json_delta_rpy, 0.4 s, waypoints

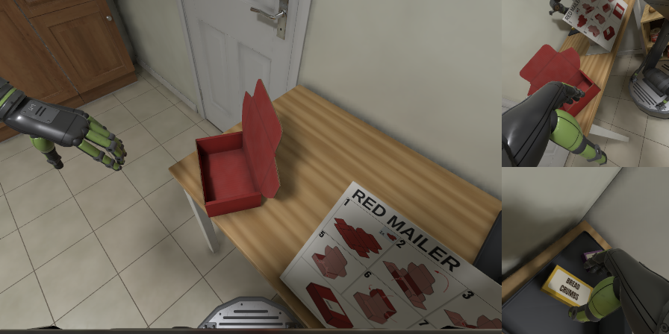R 263 -712 877, 1 0 -100, -59 -81 -1, 75, tips 15 4 125, 21 95 126, 4 94 125, -12 96 122, -28 96 106. L 380 321 1035, -1 -1 -100, 1 100 -1, 96, tips 16 13 123, 21 -106 124, 4 -106 126, -13 -107 122, -27 -101 104. Base. Head 0 54. Camera 94 -1 1419, 59 0 -81, 0 -100 0

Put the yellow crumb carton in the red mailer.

{"right": {"position": {"x": -2.5, "y": -5.1, "z": -28.3}, "rotation": {"roll": -0.3, "pitch": 0.1, "yaw": 0.2}, "grip": 0.85, "thumb": {"thumb_x": -0.1, "thumb_y": -6.1, "thumb_z": -0.9}, "index": {"index_x": 0.0, "index_y": 0.5, "index_z": -0.7}, "middle": {"middle_x": 0.0, "middle_y": 1.4, "middle_z": -0.1}, "ring": {"ring_x": -0.1, "ring_y": 0.5, "ring_z": 0.0}, "little": {"little_x": 0.0, "little_y": 0.5, "little_z": 0.0}}, "left": {"position": {"x": -0.1, "y": 0.0, "z": 0.1}, "rotation": {"roll": -0.4, "pitch": -0.2, "yaw": -0.4}, "thumb": {"thumb_x": -0.6, "thumb_y": -0.6, "thumb_z": 0.7}, "index": {"index_x": 0.2, "index_y": 0.5, "index_z": 0.1}, "middle": {"middle_x": 0.2, "middle_y": 0.7, "middle_z": 0.1}, "ring": {"ring_x": -0.1, "ring_y": 0.2, "ring_z": -0.3}, "little": {"little_x": -0.7, "little_y": -3.3, "little_z": -2.1}}, "base": {"forward": 0.1, "left": -0.1, "turn_left": 0.0}, "head": {"pan": 0.2, "tilt": -0.1}}
